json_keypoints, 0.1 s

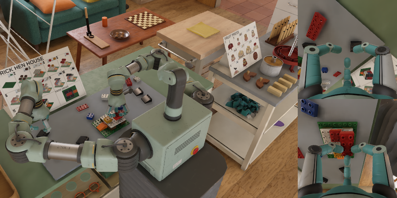R 397 -20 932, 0 0 -100, -86 52 0, 22, tips 0 -20 133, 16 9 133, -16 9 133. L 532 317 950, 0 0 -100, 43 90 0, 32, tips 0 24 132, 21 -12 132, -20 -12 132. Base. Camera -456 632 1965, 53 -54 -65, -68 -73 6
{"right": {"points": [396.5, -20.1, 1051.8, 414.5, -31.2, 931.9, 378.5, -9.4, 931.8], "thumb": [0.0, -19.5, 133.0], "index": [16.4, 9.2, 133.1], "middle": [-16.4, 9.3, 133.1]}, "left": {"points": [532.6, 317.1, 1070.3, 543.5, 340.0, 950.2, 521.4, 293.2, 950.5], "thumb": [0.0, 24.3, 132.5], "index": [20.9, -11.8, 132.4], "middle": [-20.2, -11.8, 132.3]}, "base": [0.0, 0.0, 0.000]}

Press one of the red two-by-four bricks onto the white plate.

{"right": {"points": [393.4, -17.9, 1047.0, 405.7, -27.8, 927.3, 382.5, -13.2, 926.8], "thumb": [0.0, -10.9, 127.8], "index": [4.9, 2.4, 125.5], "middle": [-5.0, 1.9, 124.6]}, "left": {"points": [532.7, 317.2, 1070.2, 543.5, 340.2, 950.1, 521.4, 293.3, 950.3], "thumb": [0.0, 24.2, 132.5], "index": [20.3, -12.1, 132.6], "middle": [-20.3, -11.7, 132.2]}, "base": [-0.1, 0.0, 0.000]}
